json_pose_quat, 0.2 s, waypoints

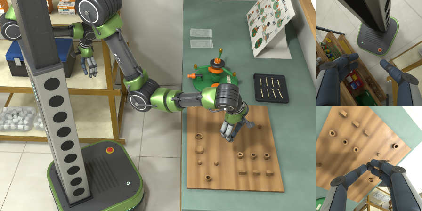R 403 -617 999, -6 -2 -100, -98 -21 6, 7, tips 0 -13 145, 12 11 146, -12 10 146. L 116 188 827, -9 -39 -92, -24 90 -36, 49, tips 0 34 146, 12 -32 146, -12 -33 147. Base. Camera -291 -1390 2118, 33 64 -69, 89 -46 -1
{"right": {"position": [0.403, -0.617, 0.999], "rotation": [0.026, 0.779, -0.626, -0.016], "gripper": 0.007, "thumb": [0.000, -0.013, 0.145], "index": [0.012, 0.011, 0.146], "middle": [-0.012, 0.010, 0.146]}, "left": {"position": [0.116, 0.188, 0.827], "rotation": [0.070, 0.111, -0.973, 0.192], "gripper": 0.049, "thumb": [0.000, 0.034, 0.146], "index": [0.012, -0.032, 0.146], "middle": [-0.012, -0.033, 0.147]}, "base": [0.000, 0.000, 0.000]}

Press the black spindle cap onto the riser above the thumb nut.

{"right": {"position": [0.462, -0.508, 1.018], "rotation": [0.025, 0.860, -0.510, -0.014], "gripper": 0.000, "thumb": [0.000, 0.001, 0.139], "index": [0.012, 0.000, 0.142], "middle": [-0.012, -0.001, 0.141]}, "left": {"position": [0.116, 0.189, 0.827], "rotation": [0.069, 0.107, -0.972, 0.196], "gripper": 0.050, "index": [0.012, -0.033, 0.146]}}
